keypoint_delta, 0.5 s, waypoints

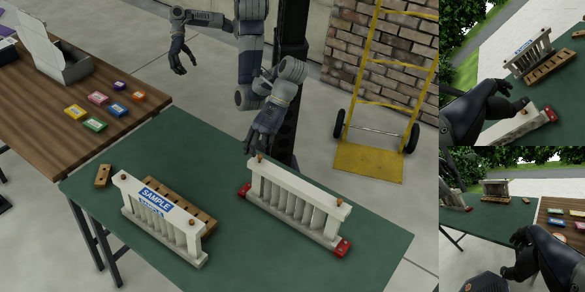R -148 980 1510, 53 76 -37, -58 1 -81, 56, tips 15 11 124, 21 82 126, 4 82 125, -12 83 122, -28 85 109. L 109 862 909, -1 100 2, 64 -1 77, 38, tips 52 -45 118, 26 -104 123, 6 -92 130, -10 -39 84, -20 -39 69. Base. Camera 1109, -1 69 72, 100 2 0

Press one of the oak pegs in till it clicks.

R500500500502500504497500497i500501500m500500500r500501500l500500500 L500500500492501490508501510t507446459i497472485m497448481r493401519l479424524 B500500500
